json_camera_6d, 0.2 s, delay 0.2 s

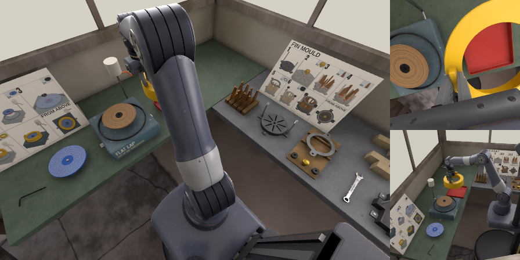R -209 -208 720, -1 57 82, 75 -54 38, 11. Base. Camera 714, 0 -57 -82
{"arm": {"position": [-0.209, -0.208, 0.720], "rotation": [-0.660, -0.623, 0.420, 0.751, -0.538, 0.383], "gripper": 0.011}, "base": [0.000, 0.000, 0.000]}

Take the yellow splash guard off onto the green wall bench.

{"arm": {"position": [-0.116, -0.257, 0.767], "rotation": [-0.658, -0.624, 0.421, 0.753, -0.543, 0.373], "gripper": 0.000}, "base": [0.000, 0.000, -0.001]}
